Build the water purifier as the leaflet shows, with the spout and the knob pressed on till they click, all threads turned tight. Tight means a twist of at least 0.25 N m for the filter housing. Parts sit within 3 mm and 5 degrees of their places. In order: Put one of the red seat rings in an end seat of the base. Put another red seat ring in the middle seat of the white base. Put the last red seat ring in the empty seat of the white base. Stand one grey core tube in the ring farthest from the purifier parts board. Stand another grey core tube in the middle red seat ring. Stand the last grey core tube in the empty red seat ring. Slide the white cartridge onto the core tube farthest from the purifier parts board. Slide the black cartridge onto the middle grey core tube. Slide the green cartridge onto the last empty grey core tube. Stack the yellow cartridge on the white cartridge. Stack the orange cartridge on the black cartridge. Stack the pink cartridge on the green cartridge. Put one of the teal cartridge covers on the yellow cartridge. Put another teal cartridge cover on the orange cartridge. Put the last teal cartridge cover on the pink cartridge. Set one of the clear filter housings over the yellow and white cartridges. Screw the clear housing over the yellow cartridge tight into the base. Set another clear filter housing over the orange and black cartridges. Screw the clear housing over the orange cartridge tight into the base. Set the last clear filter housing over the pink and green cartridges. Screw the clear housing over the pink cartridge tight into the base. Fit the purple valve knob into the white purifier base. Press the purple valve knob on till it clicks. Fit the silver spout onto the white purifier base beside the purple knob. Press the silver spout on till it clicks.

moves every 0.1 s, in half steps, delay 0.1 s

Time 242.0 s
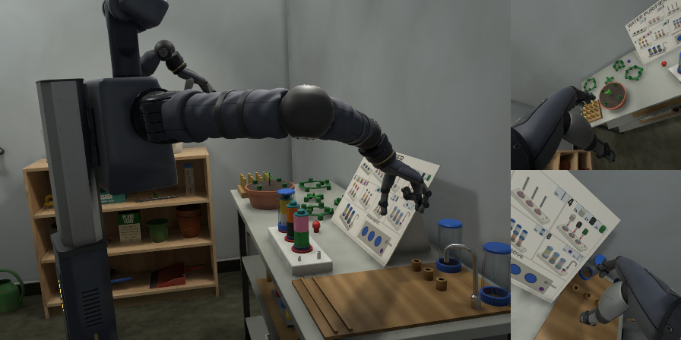C512 R589583511499600500599501517078t514500625i524593626m506593626r490540566l478539560e522516442 L448520661500600500406500465096t515512623i521394624m504394625r487393622l472396602e359515659

R574508421500492500500e492502491
R574508421500492500500
R574506421500494497500
R571508420499492499500
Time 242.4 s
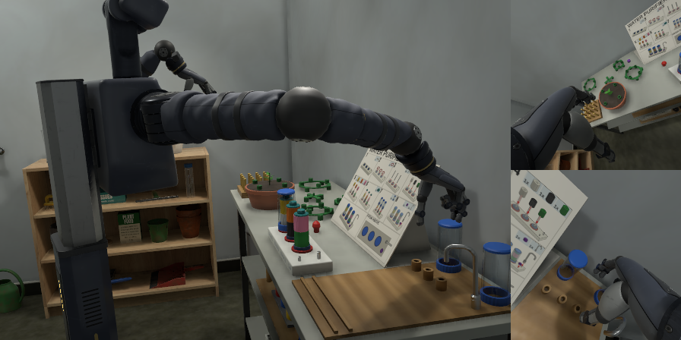C512 R605585494499600500597501523078t514500625i524593626m506593626r490540566l478539560e520517439 L448520661500600500406500465096t515512623i521394624m504394625r487393622l472396602e359516659

R572508422500492500500
R571508426500492500500
R560508433499494499500
R547506447500494497500
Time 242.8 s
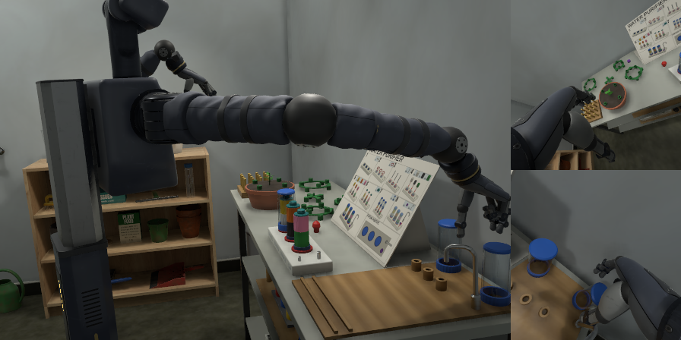C512 R620587478499600500596501528078t514500625i524593626m506593626r490540566l478539560e523520444 L448520661500600500406500465096t515512623i521394624m504394625r487393622l472396602e359515659

R527502470
hold
hold
hold
